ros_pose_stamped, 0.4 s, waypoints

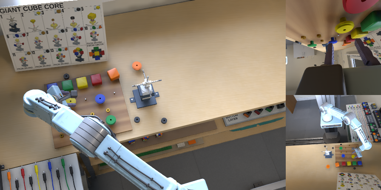R 619 304 75, 15 -61 -78, 97 24 -1, 50. Base. Camera 82 234 1336, 36 -16 -92, -28 -96 6
pose: {position: {x: 0.6191, y: 0.3035, z: 0.0748}, orientation: {x: 0.581, y: 0.744, z: -0.205, w: 0.258}}
gripper: {position: 0.0500}
base: {forward: 0.0000, left: 0.0000, turn_left: 0.000}

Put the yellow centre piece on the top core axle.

pose: {position: {x: 0.6272, y: 0.3055, z: 0.0401}, orientation: {x: 0.581, y: 0.744, z: -0.205, w: 0.258}}
base: {forward: 0.0000, left: -0.0002, turn_left: 0.000}
